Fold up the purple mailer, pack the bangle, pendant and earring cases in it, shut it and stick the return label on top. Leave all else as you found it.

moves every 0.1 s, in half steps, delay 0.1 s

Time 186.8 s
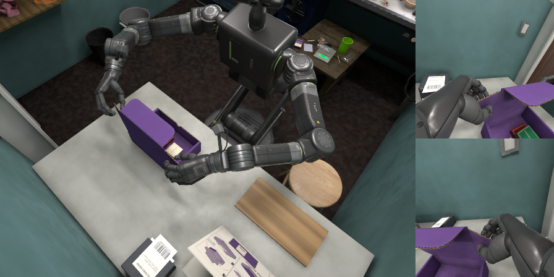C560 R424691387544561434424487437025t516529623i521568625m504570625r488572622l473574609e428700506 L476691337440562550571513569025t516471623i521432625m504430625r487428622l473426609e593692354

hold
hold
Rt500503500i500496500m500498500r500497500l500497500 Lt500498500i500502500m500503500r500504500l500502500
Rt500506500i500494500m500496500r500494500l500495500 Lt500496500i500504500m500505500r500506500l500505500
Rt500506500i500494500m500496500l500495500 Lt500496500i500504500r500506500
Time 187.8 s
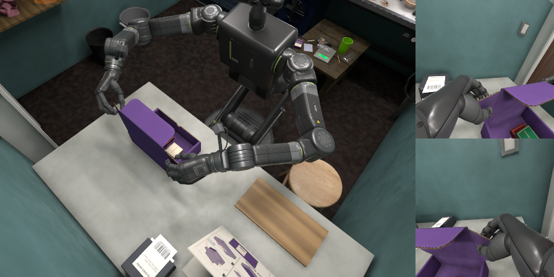C560 R424691387544561434424487437012t515533625i521558626m504562625r488560622l473564609e428699506 L476691338439562550571513569016t515470624i521438625m504440625r487441622l472437609e593692354

Rt500505500i500494500m500495500r500494500l499496500 Lt500496500i500505500m500505500r500506500l500506500
Rt500505500i500494499m500495500r500494500l500496500 Lt500496500i500505500m500505500r500505500l500506500
Rt500505500i500498499m500495500r500495500l500496500 Lt500496500i500505500m500505500r500504500l500506500
Rt500500499m500495500l500496500 Lt499496500i500505500m500505500l500505500
Rt500500499m500495500l500496500 Lt499496500i500505500
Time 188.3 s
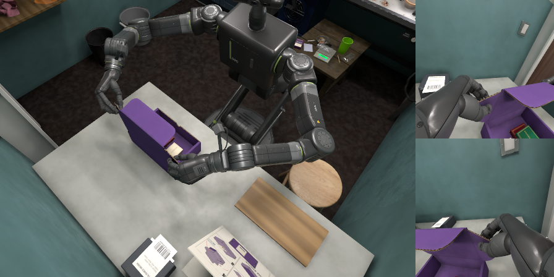C560 R424691387544561434424487437002t515538625i521555626m504555625r488551622l472558609e428699506 L476691338439562550571513569003t515464624i521445626m504447626r487448622l472446610e593692354

Rt500504499i500498499m500501500r500498499l500494500 Lt500496500i500505500
Rt502520494i499490497m500498498l500494500 Lt501493498i499504498m500502499r500503500l500503500
Rt504535484i498482493m500494496l500496500 Lt503477490i499513494m501507496r500505500l500504500
Rt506542474i498476487m500490494r501494497 Lt505463479i498520489m501511494
Rt506540475i499474486r501492496 Lt506461476i498523487m501512493r502506497
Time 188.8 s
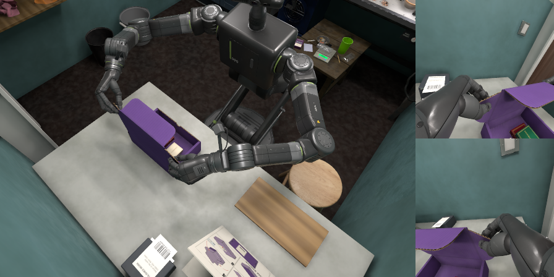C560 R424691387544561434424486437000t515542624i518554626m504553624r487551622l472551609e428699506 L476691338439562550571513569000t516460624i522447626m504449625r487451622l472451610e593692354

Rt506539476m501489494 Li497524487m501513493r502507496
Ri499473486m502490495 Lt505463477i498525487
Rr502494497 Lr501505497
Rt504539476
hold
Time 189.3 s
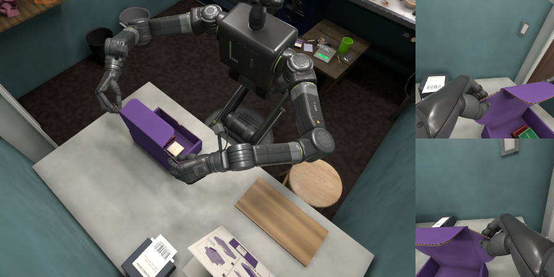C560 R424691387544561434424487437000t516542624i521555626m505552624r488549621l472551609e428700506 L476691338439561550571514569000t516459623i520447626m502450625r487453621l472451610e593692354

hold
hold
Lt504463477r501504498
R503494504
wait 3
R503496504500510500500 L506498505499484497500
R504498504500520500500e499492506 L508498511499470497500t503463478i498526486m504513492
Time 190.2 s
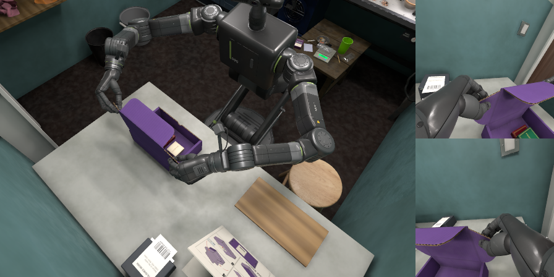C560 R424691387543561434423487437000t516542624i521555626m505552624r488549621l472551609e428699506 L476691338439561550571514569000t516459623i520447626m502450625r487452621l472451610e594692354

R506496505500524500500 L511496514498460499500
R506496505500526500500 L509498513500460500500
R504498504500526500500 L507498512500460500500e511480501
R504498504500526500500t503539477r501495498 L507500512501458498500
R506498505500526500500 L507498512500458500500
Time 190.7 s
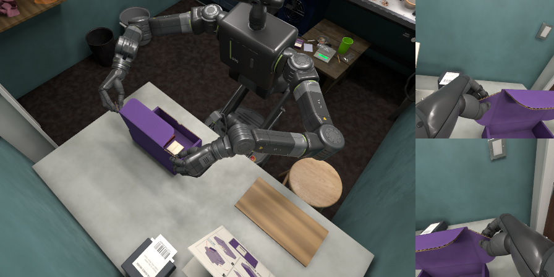C560 R424691388531561427413486452000t516542624i521554626m505552624r488549621l472551609e427698506 L477691339428562530548514587000t516459623i522447625m502450625r487451622l472451610e599688354

R508498506500528500500 L507498512502458501500
R511498505500530500500 L506498514502458501500i497524487m503514492r502507497
R511498505500534500500r501493496 L506498514500458500500
R513498504500538500500 L504500515500458500500e458490499
R518498504500538500500 L505498518502460501500t503463478m501514492r502509495
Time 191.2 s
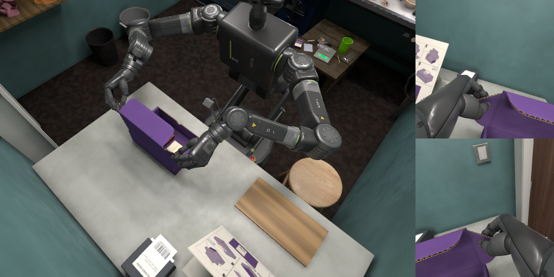C560 R426691388510562422404486477000t516542624i521554626m505553624r488551622l472551609e428699500 L478691342422562501512514598000t516459623i522448625m505449626r487449623l472451610e593687354

R529498505501536498500 L501498530502464501500
R538498505499530497500t502530484i499480490m500492496r501494497 L499500538502470501500t501471485i498518491m501510494r501507496
R539498506498516499500t500511496i500493497m500497499r500498499e505492467 L500500540t500490497i499506498m502504498r500502499
R538498505500502500500t500499500i501500500m500501500r500501500l500501500 L502500537t501500500i501500500m502500500r500499501
R535498506500494500500t500498500i501500500m500501500r500503501l500502500 L503500535501504498500t500501500i501500499m500499500r500497501l500499500
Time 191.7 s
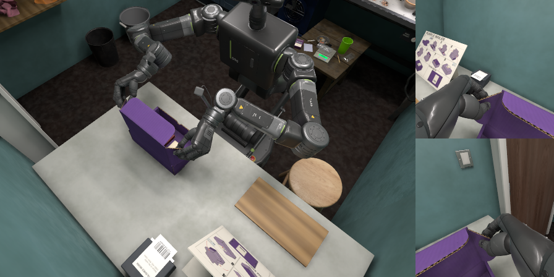C560 R431691390491561421401487500000t516542624i520555626m505553625r488551621l472551609e430698492 L479691347423562483489514598000t515459623i520446626m505448625r488450622l472451610e585685354

R534496503500492500500t500499500i500498499r500502501l500501500 L501498534501508498500i500502499m501500500r500498501
R533500501500492500500t500499500i499498499m500501500r500502500l500501500 L497500534500510500500t499500500i500502499m501500500r500498500l500498500
R533500496500490500500t500497500i499499499m500503500r500504500l500503500 L493500532500510500500t500503500i500501499m500497500r500496500l500496500
R535502493500488500500t499489499i500504498m500509500r500511500l500509500 L490502533500510500500t499510500i500495499m500489500r500489499l500489500
R533500492500488500500t498483499i501510498m500510500r500510499l499517500 L490500533500510500500t499517500i500488498m499482499r500484500l500480500e490496502
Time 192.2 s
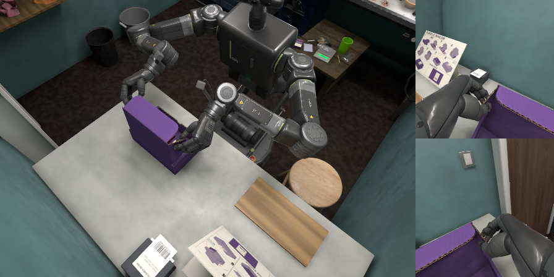C560 R437691391494561421401486497005t517538624i520562627m505556625r488554622l473553609e430698492 L480691353423562485492514599004t516462624i522440627m505446626r488447623l472449609e584685354

R525500495t498482499i501508497m499513501r500513500l499513500 L491500527t499519499i499489497m499486499r500489499e493494501
R515498496t499491500i501504497m499508501l500510500 Lt500508500i499493497m499493499r500492500
Rt500499500m499504500l501505500 Lt500500501l501496500
Rt500503501i501496499 Lt500496501i500502500
Ri501494500 Li500504500
